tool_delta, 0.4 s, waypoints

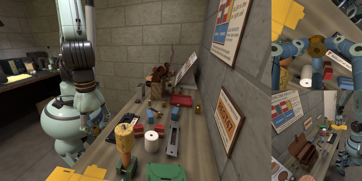R -156 292 352, 0 100 0, 21 0 98, 27, tips 0 -22 146, 19 11 146, -18 11 146. Base. Camera 430, -1 40 92, 100 3 0

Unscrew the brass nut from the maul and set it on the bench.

R502500582501500506485t500515493i483489491m518490490 B500500500
